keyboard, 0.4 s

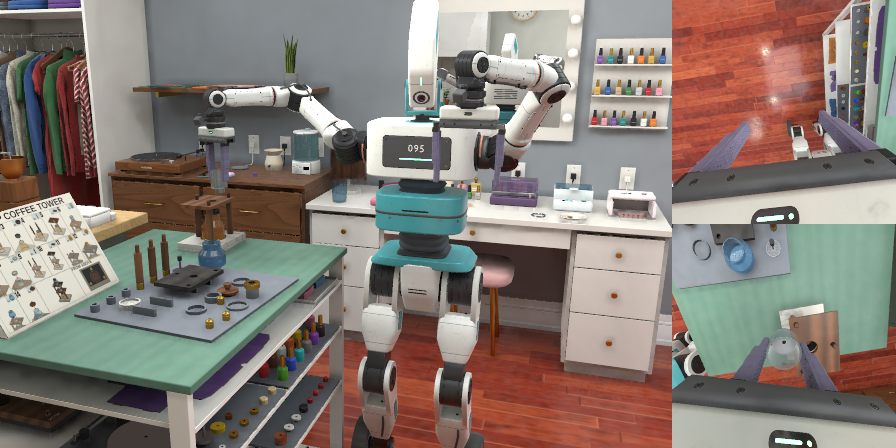R -395 393 2126, 1 100 -1, -79 1 62, 55. L 304 278 1478, 0 100 0, -95 0 33, 128. Base. Camera 654, 0 25 97, 100 0 0

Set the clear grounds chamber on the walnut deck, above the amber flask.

R> a36 f19 w59 x7
